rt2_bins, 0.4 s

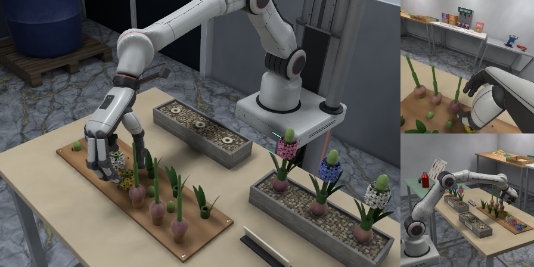R 820 138 109, -3 37 -93, 100 7 0, 52, tips 21 30 176, 33 104 178, 9 103 178, -14 57 94, -30 55 85. Base. Camera 1207 817 764, -55 -60 -58, -75 66 3

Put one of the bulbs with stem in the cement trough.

0 124 148 101 128 128 128 171 129 131 128 128 125 128 128 126 128 128 128 127 128 128 128 128 128 128
